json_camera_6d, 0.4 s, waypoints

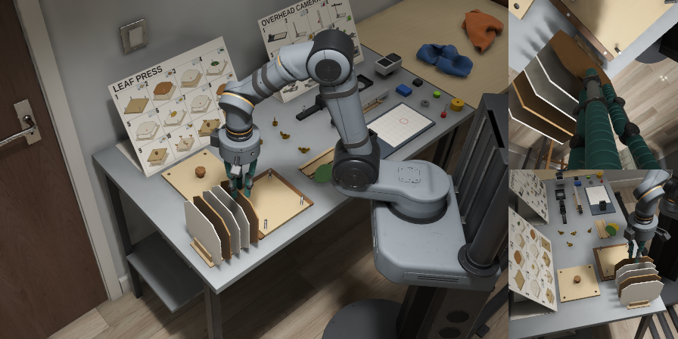R -36 53 1471, 0 71 71, 79 -43 44, 24. Base. Camera 2057, 1 -71 -71
{"arm": {"position": [-0.036, 0.053, 1.471], "rotation": [-0.616, -0.560, 0.553, 0.787, -0.435, 0.437], "gripper": 0.024}, "base": [0.000, 0.000, 0.000]}

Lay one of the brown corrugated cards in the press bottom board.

{"arm": {"position": [-0.036, 0.057, 1.475], "rotation": [-0.616, -0.562, 0.553, 0.788, -0.433, 0.438], "gripper": 0.024}, "base": [0.000, 0.000, 0.000]}
